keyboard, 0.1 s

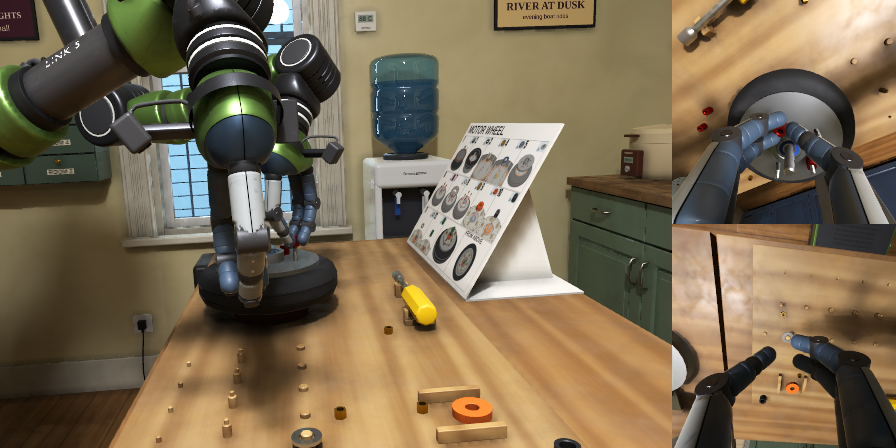R -74 116 414, 0 100 0, -28 0 96, 16, tips 0 -17 146, 12 16 147, -12 16 146. L -67 155 770, 3 100 4, -52 5 -85, 1, tips 0 10 146, 12 -6 147, -12 -11 147. Base. Camera 284, -1 18 98, 100 4 0

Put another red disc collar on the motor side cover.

R> x1 L> x1
